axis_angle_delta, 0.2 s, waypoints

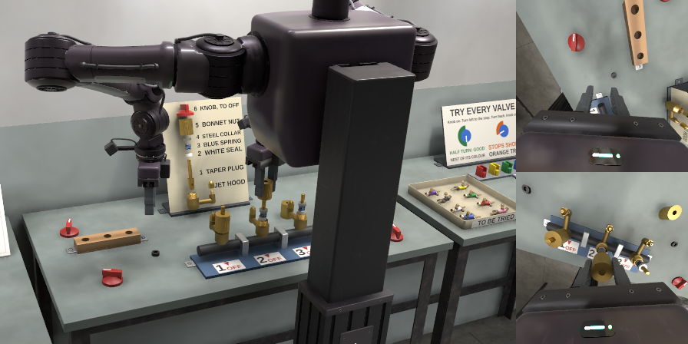R 264 4 175, 0 0 -100, 41 -91 0, 36. L 301 284 156, 0 0 -100, 93 -38 0, 32. Base. Camera -1121 741 896, 82 -42 -40, -43 -90 6

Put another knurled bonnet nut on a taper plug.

right position: -0.1 0.0 -0.5; rotation: -0.10 -0.12 -0.99 0.1; gripper: 3.1
left position: 0.0 0.0 0.0
base: 0.0 0.0 0.0
